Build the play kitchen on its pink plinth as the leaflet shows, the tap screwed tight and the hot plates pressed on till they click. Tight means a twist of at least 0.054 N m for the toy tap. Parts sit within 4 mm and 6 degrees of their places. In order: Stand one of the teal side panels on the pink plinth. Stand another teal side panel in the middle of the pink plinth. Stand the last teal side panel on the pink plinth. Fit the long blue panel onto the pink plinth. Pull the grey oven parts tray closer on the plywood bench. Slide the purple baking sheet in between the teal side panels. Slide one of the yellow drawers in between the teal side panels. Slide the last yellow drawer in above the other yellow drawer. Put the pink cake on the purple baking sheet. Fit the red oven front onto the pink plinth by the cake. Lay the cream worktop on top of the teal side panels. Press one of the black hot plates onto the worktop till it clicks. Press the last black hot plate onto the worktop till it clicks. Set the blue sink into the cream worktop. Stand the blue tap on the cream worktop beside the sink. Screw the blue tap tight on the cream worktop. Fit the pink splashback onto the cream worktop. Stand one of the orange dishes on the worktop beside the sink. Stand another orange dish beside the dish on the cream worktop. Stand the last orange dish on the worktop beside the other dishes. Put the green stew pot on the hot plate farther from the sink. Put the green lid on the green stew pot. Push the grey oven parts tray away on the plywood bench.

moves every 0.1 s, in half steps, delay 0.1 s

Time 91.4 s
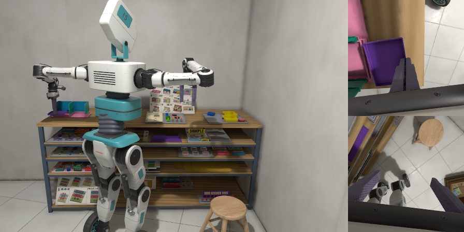C515 R525580649500600500553500415128e546529579 L269622715500600500516500401002e287533646

hold
hold
L502500507501502501500
L502504513
L503510517501500501500
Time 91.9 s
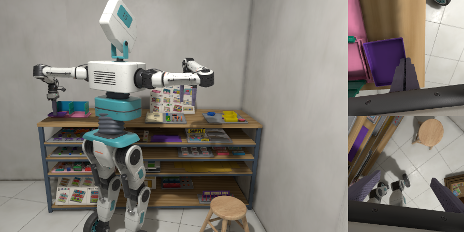C515 R525580649500600500553500415128e546529579 L269623716500600501515501401002e287533646

L504516523503498500500
L502512521
L501504514
hold
